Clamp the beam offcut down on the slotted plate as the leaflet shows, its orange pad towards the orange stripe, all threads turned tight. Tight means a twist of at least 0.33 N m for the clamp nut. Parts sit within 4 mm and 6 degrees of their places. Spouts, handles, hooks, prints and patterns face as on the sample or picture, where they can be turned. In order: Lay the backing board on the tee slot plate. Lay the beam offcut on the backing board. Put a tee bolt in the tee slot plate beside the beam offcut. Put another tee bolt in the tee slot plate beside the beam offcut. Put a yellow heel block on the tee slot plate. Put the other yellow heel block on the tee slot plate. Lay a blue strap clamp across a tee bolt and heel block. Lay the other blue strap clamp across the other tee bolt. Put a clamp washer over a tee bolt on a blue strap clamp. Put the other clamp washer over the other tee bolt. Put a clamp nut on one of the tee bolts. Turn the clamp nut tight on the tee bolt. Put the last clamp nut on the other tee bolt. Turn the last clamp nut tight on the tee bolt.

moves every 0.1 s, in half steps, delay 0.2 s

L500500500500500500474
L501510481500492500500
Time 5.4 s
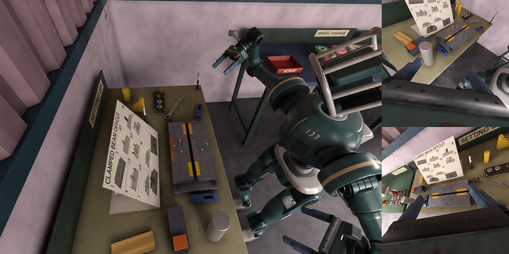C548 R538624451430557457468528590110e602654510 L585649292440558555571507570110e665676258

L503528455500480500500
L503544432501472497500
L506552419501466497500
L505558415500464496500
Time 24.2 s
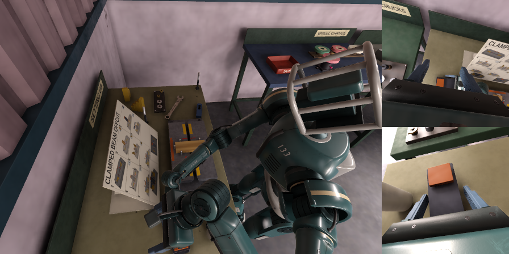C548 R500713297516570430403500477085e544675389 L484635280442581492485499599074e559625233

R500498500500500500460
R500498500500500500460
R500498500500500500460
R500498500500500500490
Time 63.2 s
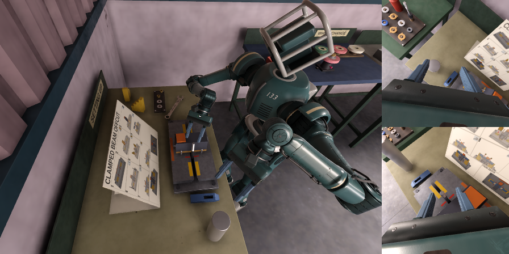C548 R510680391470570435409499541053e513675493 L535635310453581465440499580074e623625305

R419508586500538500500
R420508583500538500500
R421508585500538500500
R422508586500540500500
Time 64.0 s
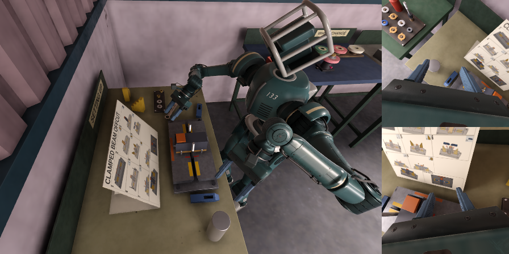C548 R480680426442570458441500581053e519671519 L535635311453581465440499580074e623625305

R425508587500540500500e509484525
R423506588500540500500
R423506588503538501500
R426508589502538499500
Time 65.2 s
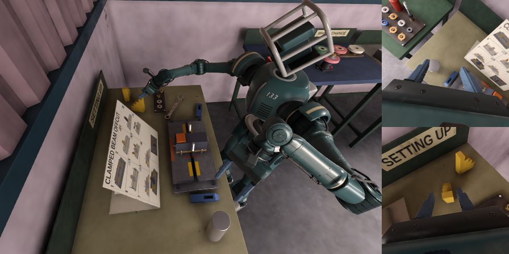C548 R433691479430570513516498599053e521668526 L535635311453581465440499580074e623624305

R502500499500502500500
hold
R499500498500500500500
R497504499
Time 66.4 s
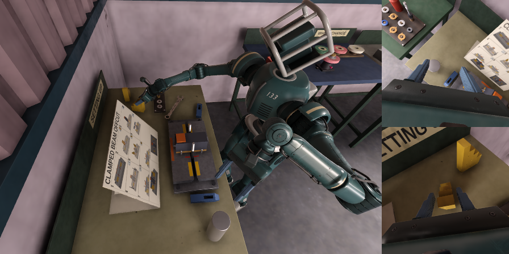C548 R426706480429569514517498599053e522673522 L535635311453581465440499580074e623624305

R500500500
hold
hold
hold
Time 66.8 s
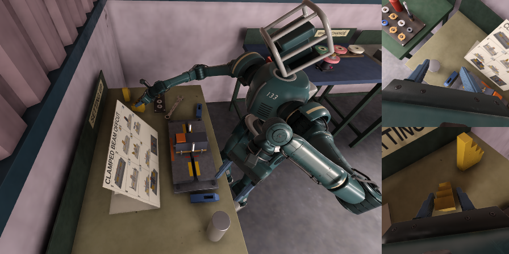C548 R425709481429569513517499599053e522674522 L535635311453581465440499580074e623624305

R500500500500500500460
R500500500500500500460
R500500500500500500460
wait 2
R500500500500500500460
R500500500500500500461
hold
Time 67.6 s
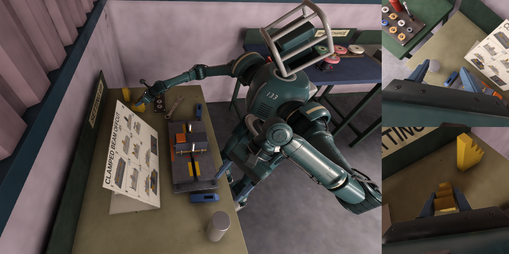C548 R425709481429569513517499599039e522674522 L535635311453581465440499580074e623624305

hold
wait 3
R504478498500498500500
R510456492500492500500
R524440482499480503500
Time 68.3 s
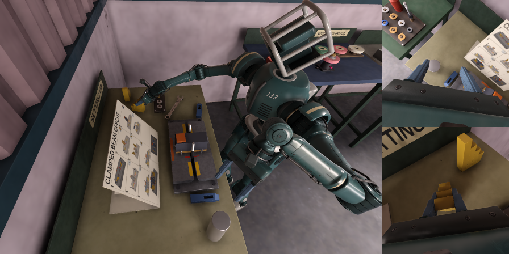C548 R425709481429569513517499599033e522674521 L535635311453581465440499580074e623624305

R544436471500470504500
R554448466501464502500
R552458467499462503500
R552466467499462503500
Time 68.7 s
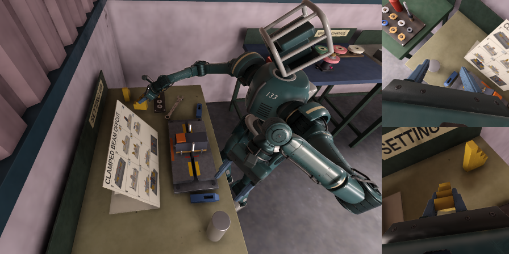C548 R432700476428570501501498600033e524671527 L535635311453581465440499580074e623624305

R552468467499462503500
R553470464499462503500
R554474466500462504500
R555478467499462503500
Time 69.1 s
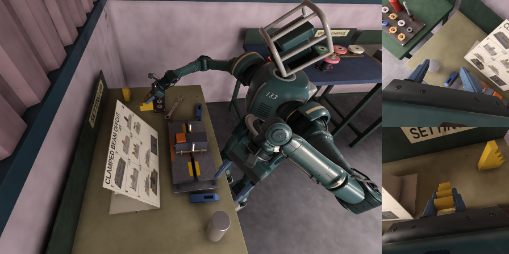C548 R443694469431570481473499596033e528666536 L535635311453581465440499580074e623624305

R553478468499462503500
R555480467499462503500
R557480466499462503500
R557484466499464503500
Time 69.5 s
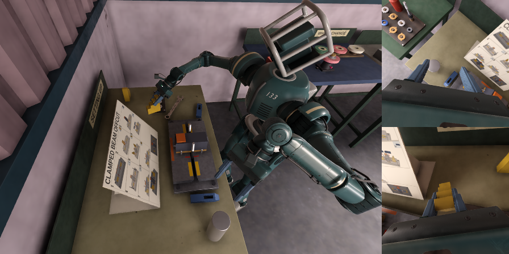C548 R455692462439570463447499585033e532661542 L535635311453581465440499580074e623624305

R555486467499464503500
R556486469498462501500
R559486470498462501500
R557486471498462501500e505482509
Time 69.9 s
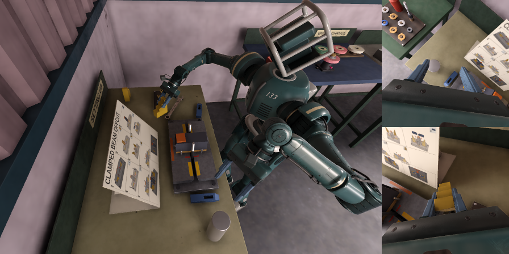C548 R465690456449570449428498569033e535658546 L535635311453581465440499580074e623624305

R559486470498462501500
R557486471499464503500
R559488470499464503500
R559488470498462501500
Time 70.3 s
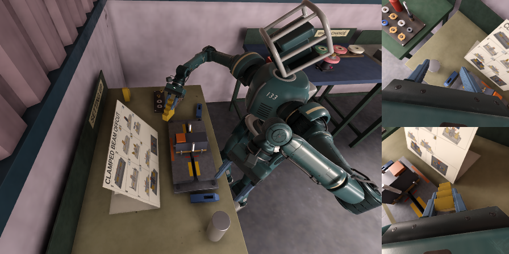C548 R479688448469569435410499543033e536655547 L535635311453581465440499580074e623625305

R557488471498462501500
R558488473498462501500
R560490472498462501500
R558498473496464502500
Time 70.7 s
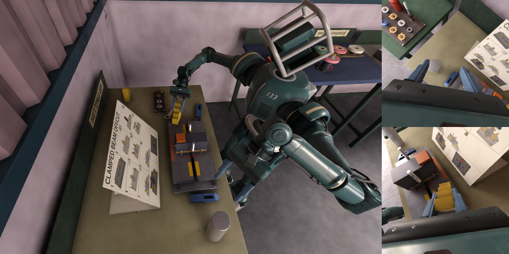C548 R491687442487569429401498516033e535656546 L535635311453581465440499580074e623625305

R554510474496466502500
R542528481498474501500
R525536488500484500500
R511526496500492500500
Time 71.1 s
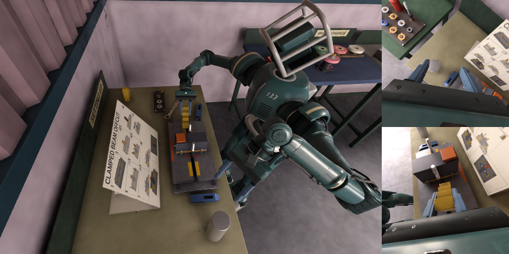C548 R503689436506569427401497490033e533660543 L535635311453581465440499580074e623625305

hold
hold
R501494502
R501494502497500499500
hold
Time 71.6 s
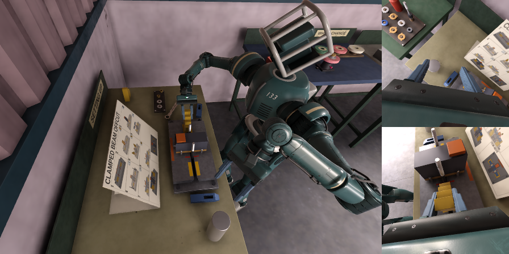C548 R505694435510569428401498484033e532663542 L535635311453581465440499580074e623625305

R500496500500500500500
R500502500502500499500
R502506499504500498500
R503506501
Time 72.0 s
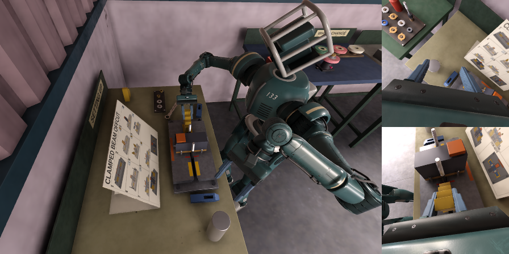C548 R505694435510569428401498484033e533663542 L535635311453581465440499580074e623625305

R503506501
R501506502
R501506502
R500504500
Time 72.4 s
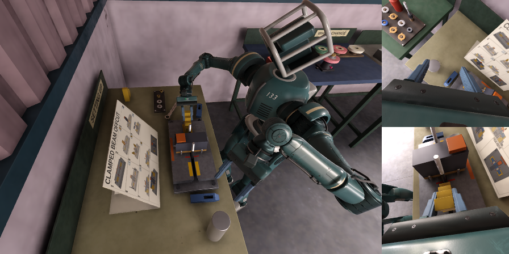C548 R505697434510570429401499484033e532664541 L535635311453581465440499580074e623625305

R500504500
hold
R501500502
hold
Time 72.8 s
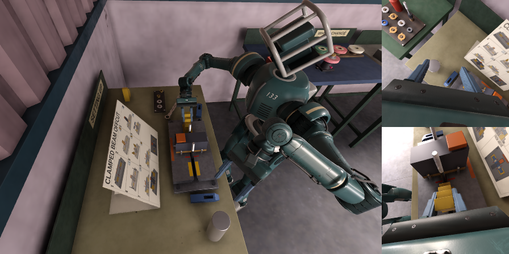C548 R505698434511570429401499484033e532665541 L535635311453581465440499580074e623625305

hold
R501496502
hold
hold
hold
R501494502
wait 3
R499500498500500500510
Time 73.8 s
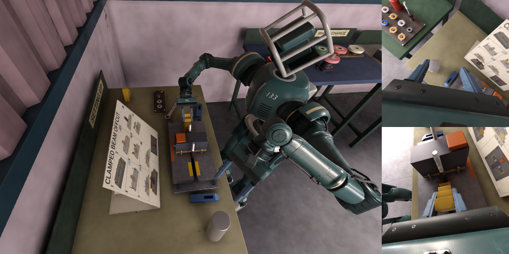C548 R505698435511570429401499484033e533664541 L535635311453581465440499580074e623625305

hold
hold
R501502502
hold
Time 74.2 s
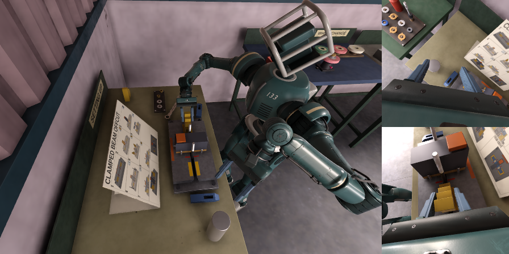C548 R505698434510570429401499484043e532664541 L535635311453581465440499580074e623625305

hold
R501498502
R499482510
R496460518
R495432528500502500500
R486418537500504500500
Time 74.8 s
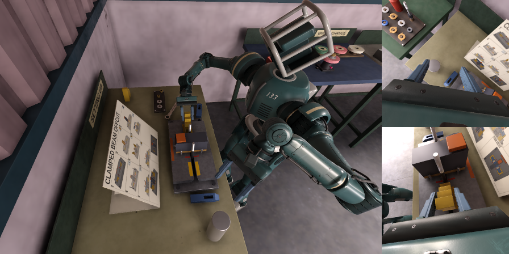C548 R505696436511570429401499484043e533664541 L535635311453581465440499580074e623625305

R456434545500514500500
R424462549500526500500
R405486548500534500500
R399498544500536500500
